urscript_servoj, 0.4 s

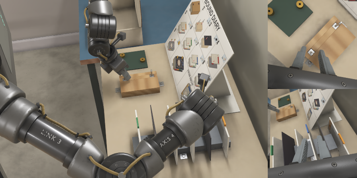R joints 57 43 -49 84 -69 6 -134, 600 -222 190, 20 69 -69, 96 -29 -1, 25. L joints 85 9 -125 109 -71 -35 35, 472 149 56, 36 15 -92, 37 -93 0, 32. Torso joints 834. Base. Camera 279 -1019 1100, 14 71 -69, 96 -27 -9
servoj([0.9869, 0.7530, -0.8592, 1.4675, -1.2095, 0.1086, -2.3360]) # right
rq_move(197) # right
servoj([1.4831, 0.1487, -2.1757, 1.9056, -1.2429, -0.6137, 0.6118]) # left
rq_move(181) # left
set_torso([0.834])
set_base([0.000, 0.000, 0.0000])

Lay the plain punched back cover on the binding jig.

servoj([1.1534, 0.6385, -1.1172, 1.0530, -1.1907, 0.3499, -2.6237]) # right
servoj([1.5648, 0.2097, -2.1542, 2.0299, -1.2185, -0.6323, 0.4642]) # left
set_base([0.000, 0.000, 0.0001])
